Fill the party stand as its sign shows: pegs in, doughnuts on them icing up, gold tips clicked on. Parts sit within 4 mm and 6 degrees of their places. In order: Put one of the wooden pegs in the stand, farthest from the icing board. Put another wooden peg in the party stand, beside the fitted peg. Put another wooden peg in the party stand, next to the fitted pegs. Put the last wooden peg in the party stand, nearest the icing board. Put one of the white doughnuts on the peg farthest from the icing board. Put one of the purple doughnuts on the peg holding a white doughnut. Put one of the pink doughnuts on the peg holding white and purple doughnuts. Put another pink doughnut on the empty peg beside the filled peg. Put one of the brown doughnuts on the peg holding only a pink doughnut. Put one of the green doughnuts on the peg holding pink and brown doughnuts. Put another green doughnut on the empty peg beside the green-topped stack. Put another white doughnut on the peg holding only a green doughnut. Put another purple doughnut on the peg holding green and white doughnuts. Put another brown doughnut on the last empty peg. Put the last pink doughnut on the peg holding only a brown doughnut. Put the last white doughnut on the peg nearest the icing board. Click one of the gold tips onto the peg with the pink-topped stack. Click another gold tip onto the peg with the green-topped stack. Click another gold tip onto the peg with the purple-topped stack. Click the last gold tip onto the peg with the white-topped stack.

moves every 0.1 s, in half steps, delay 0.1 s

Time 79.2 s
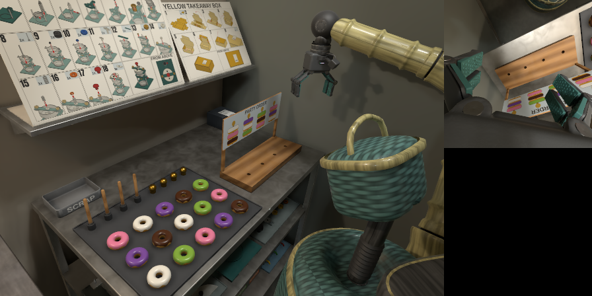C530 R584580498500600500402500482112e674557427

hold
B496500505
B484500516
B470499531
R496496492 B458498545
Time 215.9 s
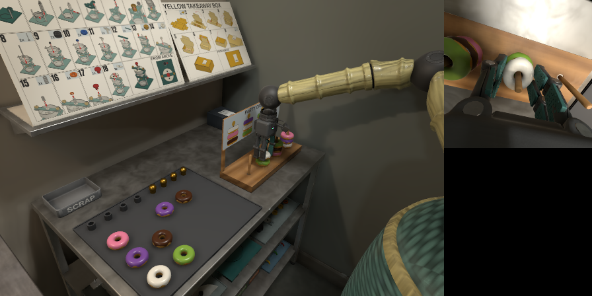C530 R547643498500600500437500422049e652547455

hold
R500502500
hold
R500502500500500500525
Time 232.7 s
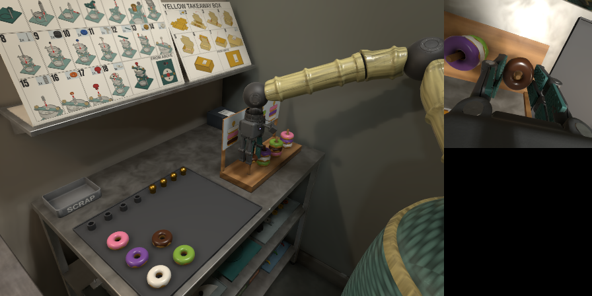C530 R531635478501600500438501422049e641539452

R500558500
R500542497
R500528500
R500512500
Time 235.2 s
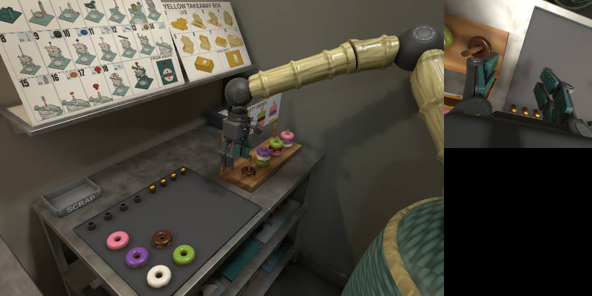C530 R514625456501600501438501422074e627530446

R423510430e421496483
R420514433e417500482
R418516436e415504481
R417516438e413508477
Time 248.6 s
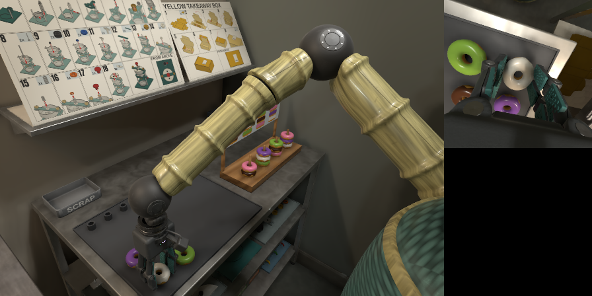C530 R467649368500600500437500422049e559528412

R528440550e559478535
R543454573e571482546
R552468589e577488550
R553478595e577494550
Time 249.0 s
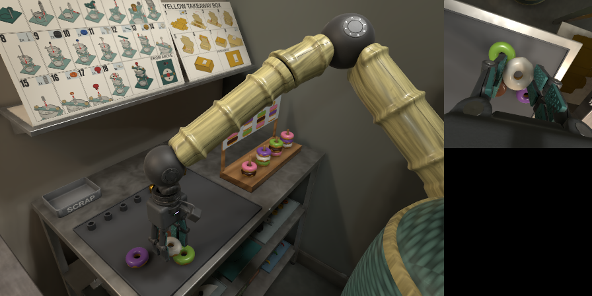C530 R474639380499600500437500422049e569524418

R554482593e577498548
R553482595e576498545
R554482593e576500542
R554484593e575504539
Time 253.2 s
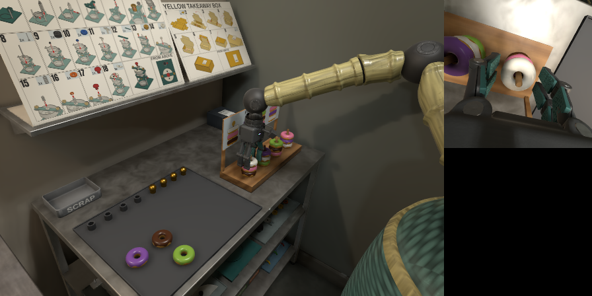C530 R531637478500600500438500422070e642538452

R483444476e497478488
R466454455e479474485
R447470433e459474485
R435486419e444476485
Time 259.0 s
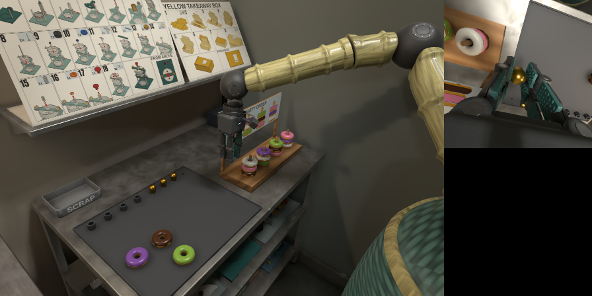C530 R516619459499600501437500422023e633529446

R570498580e562520513
R565502584e555522512
R565500584e552522510
R565500584e550522509
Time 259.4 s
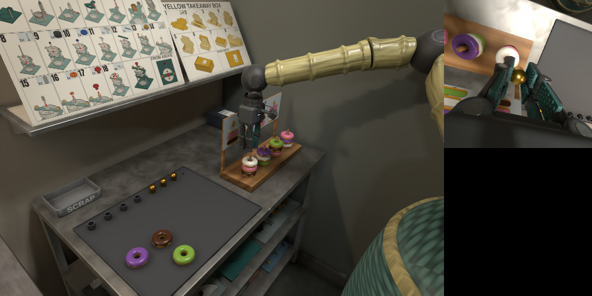C530 R530618475500600500437500422023e644533448

R565500584e546522508
R565500584e541522508
R564500586e539522508
R564500586e534522507
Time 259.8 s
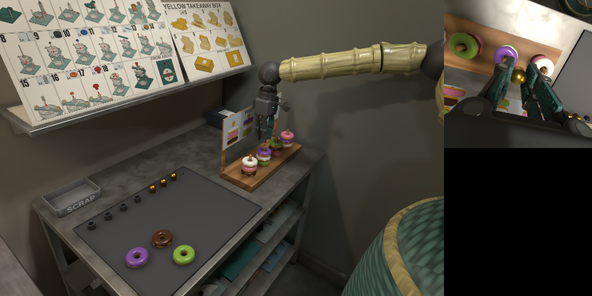C530 R547618496500600500437500422023e656539450

R565500584e531520505
R564500583e528522505
R564498583e524524508
R565500584
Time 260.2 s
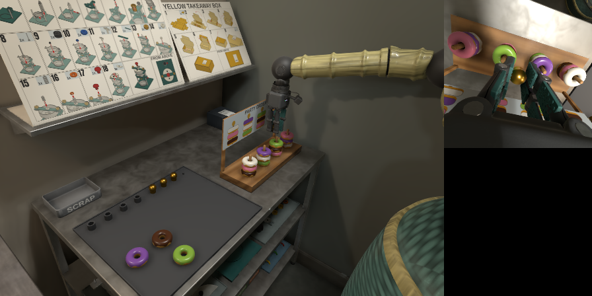C530 R561618514500600499437500422023e663545452

R564500583
R558500576
R546498560e507518507
R530498541503498500500
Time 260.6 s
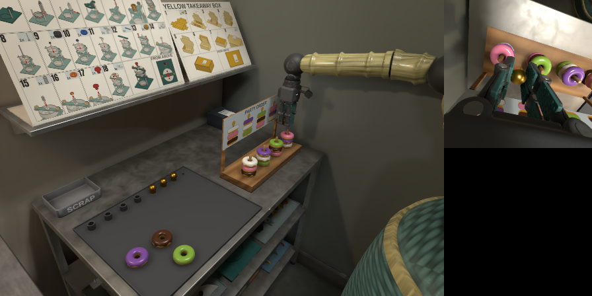C530 R575618532500600499437499423023e665549454

R518498523
hold
hold
R498500499
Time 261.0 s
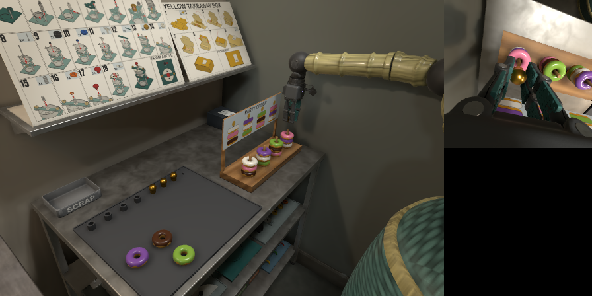C530 R579618536500600500438500422023e666549454

hold
hold
R498498499
R497498498
hold
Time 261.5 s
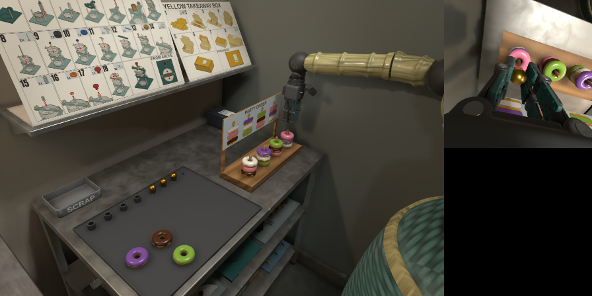C530 R579618536500600500438500422023e665549454

hold
hold
R500516497
R500532497
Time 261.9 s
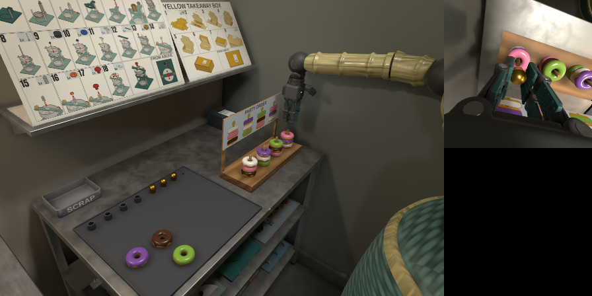C530 R579619536500600500438500422023e665549454

R498536499
R498530499
R500524497
R500520500e504514505
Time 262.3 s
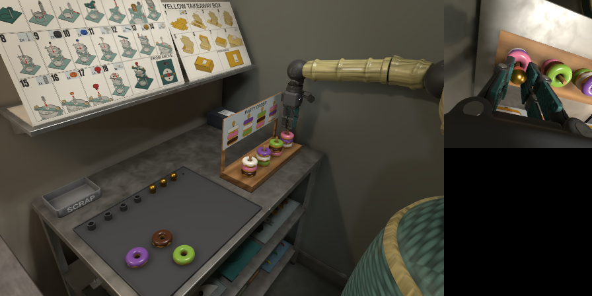C530 R578626536500600500438500422023e665551455

R500524500
R500532500
R500536497
R501544498
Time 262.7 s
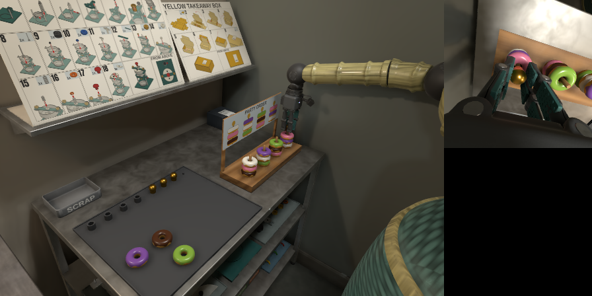C530 R578630536500600501437501422023e666554456

R502538501
R502536501
R502522501
R502508501
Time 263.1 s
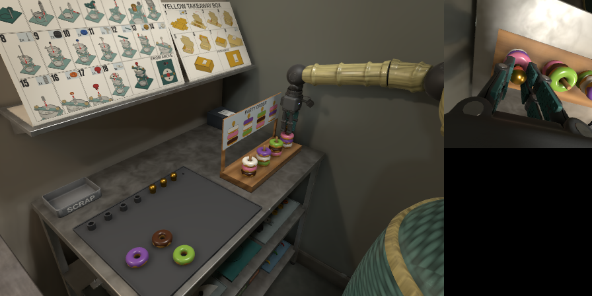C530 R578630536500600501437501422023e666553456

R502506501
hold
hold
R498506499498500499515
hold
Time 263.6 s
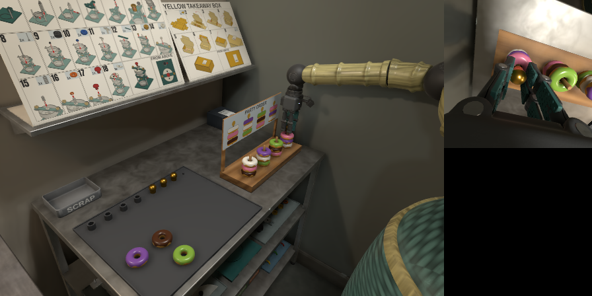C530 R578630536500600501437500422023e665553456

hold
hold
R500484497e506502499
R498464499
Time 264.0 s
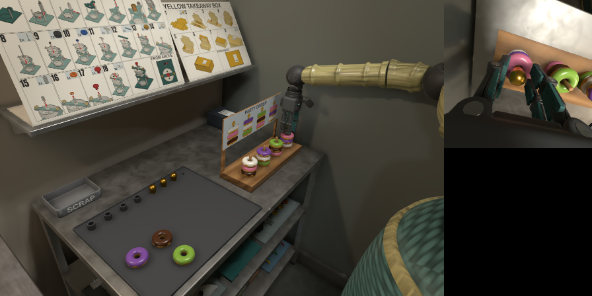C530 R578631536500600500437500422038e665553456

R498452496
R491446489
R478454469
R456470444e495476489
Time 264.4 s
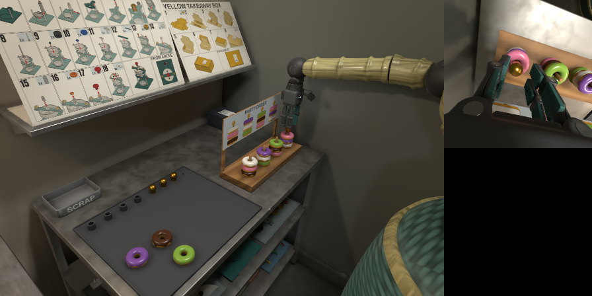C530 R578622535500600500437500422038e665550454

R440484425e491478491
R434492418e487478491
R433498415e483478493
R436500414e480478493
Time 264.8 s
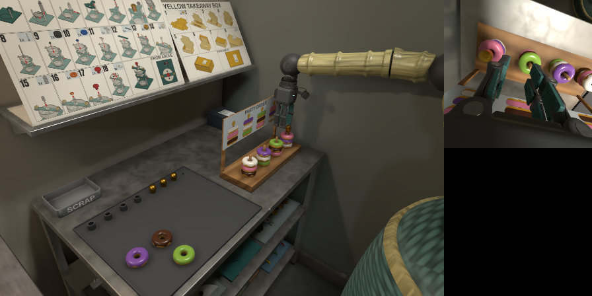C530 R564618518500600501438501422038e662544452

R436500414e476478492
R433500415e470478493
R433500415e467478494
R433498415e463478493
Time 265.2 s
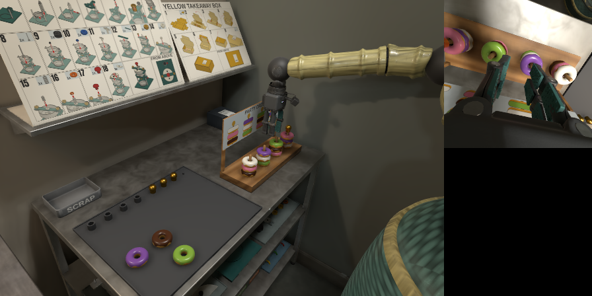C530 R552618502501600501437501422038e658540450

R436498417e460480494
R436498417e457478491
R435500416e454478492
R435500416e450480491
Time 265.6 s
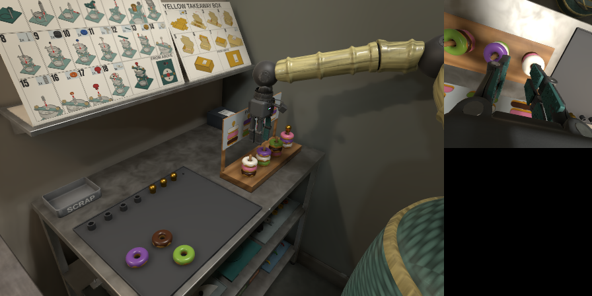C530 R537618483500600501437501422038e649534449

R435500416e445480490
R435500416e444480489
R430504423e437484489
R421510436499502502500e424492490
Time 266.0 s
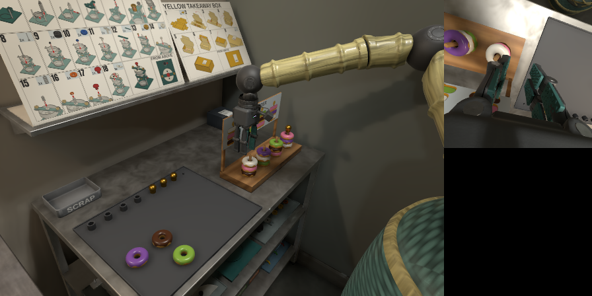C530 R522618465500600501438501422038e636529446

R410518457e413504494
R404524483e406518501
R404532507e403530504
R407538527e407540507
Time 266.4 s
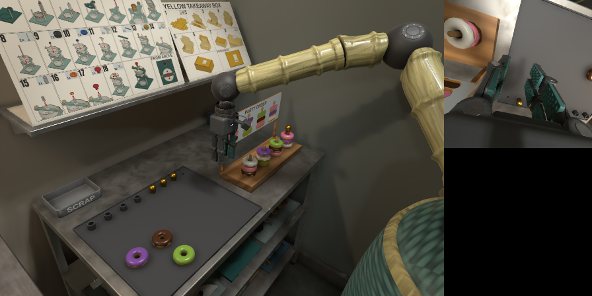C530 R500622455500600500437500422038e612531445

R409538538e409546506
R408538542e412550503
R408540542e411556500
R411540542e411560497
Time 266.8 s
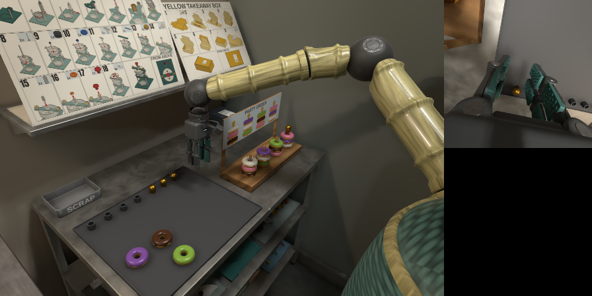C530 R482629462500600499437500423038e596539446

R418544539e419560493
R428548535e424558492
R447546526e445550495
R471538516
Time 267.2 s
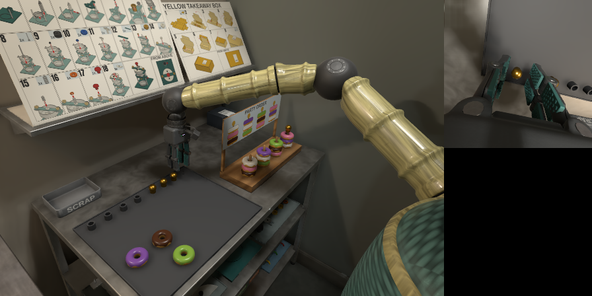C530 R463640471501600499437500423038e575556444

R490526507
hold
R499502502
hold
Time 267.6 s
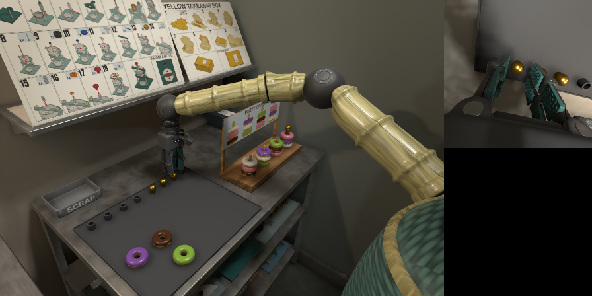C530 R460645472500600500437500423038e573558444

R502500501
hold
hold
R502498501
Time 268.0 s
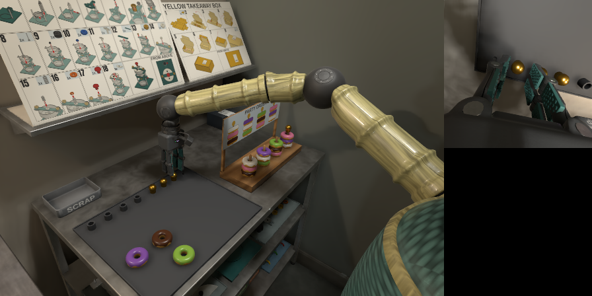C530 R460645473500600500437500422038e573558444

hold
R502500501
hold
hold
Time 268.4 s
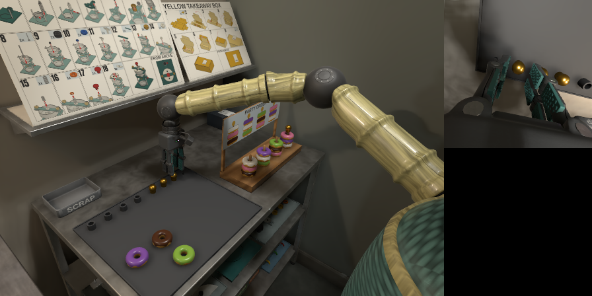C530 R460645473500600500437500422038e573558444

R501512498
R501524498
R500532500
R500532500
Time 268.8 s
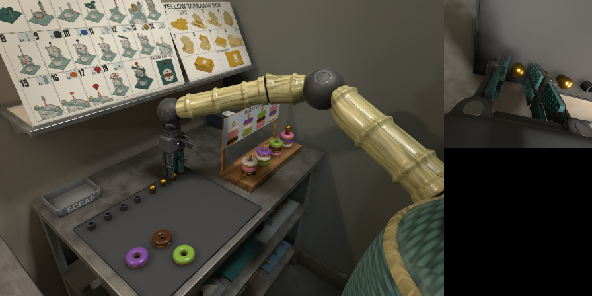C530 R460650473500600500437500422038e573560445

R500526500
R498520499
hold
hold
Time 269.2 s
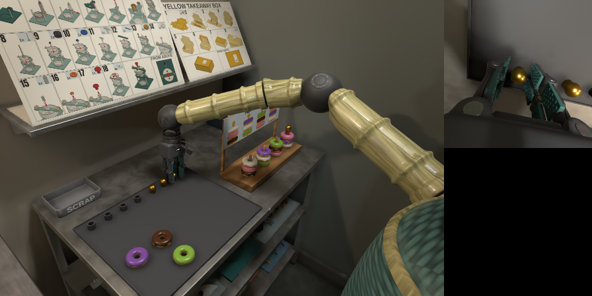C530 R460654473500600500437500422038e572562445

hold
R500500500
hold
hold
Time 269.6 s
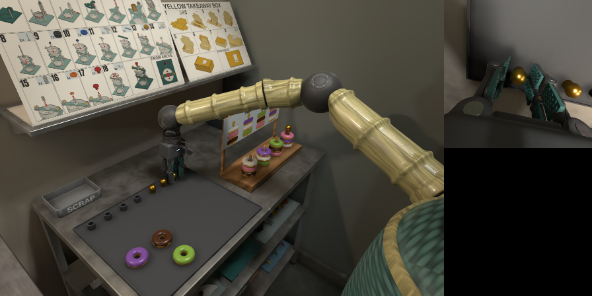C530 R460654473500600500437500422038e572562445

hold
R498500499e502506504
hold
hold
hold
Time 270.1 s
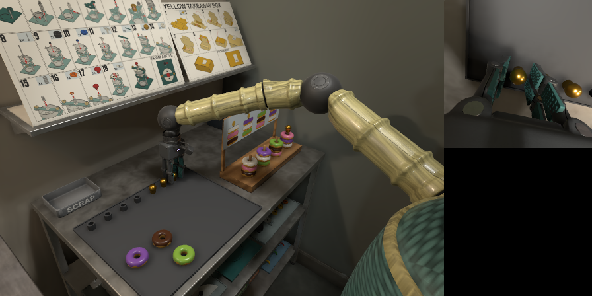C530 R460654473500600500437500422038e572562446

R500500500500500500462
R500500500
hold
hold
R500496500
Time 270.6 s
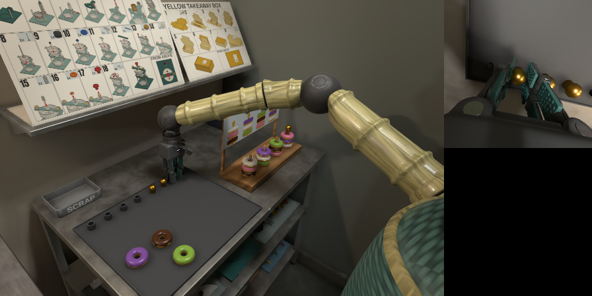C530 R460655473500600500437500422023e572563446

R500480500
R504460498
R520438490
R540424482e548446502
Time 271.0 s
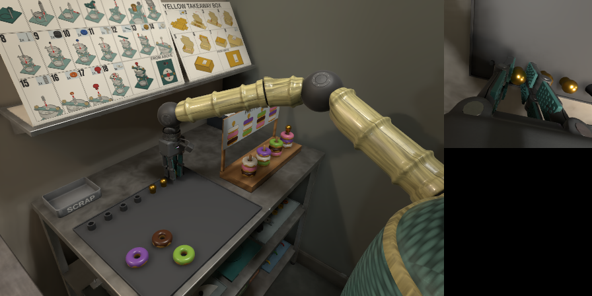C530 R460650473500600500437500422023e573560445

R563428474e570438506
R581440467e583436508
R590450461e590438508
R594456459e591442504
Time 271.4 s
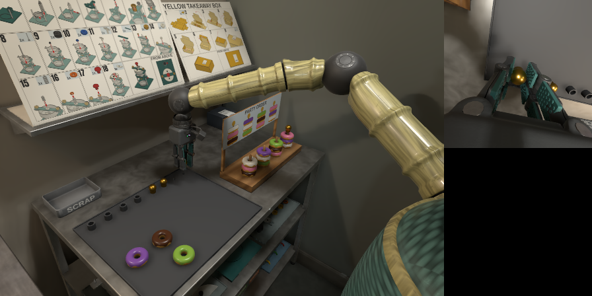C530 R473635467499600501437500422023e587546446

R594458459e592448499
R592458461e590454498
R596460466e594458496
R600462478e597466496
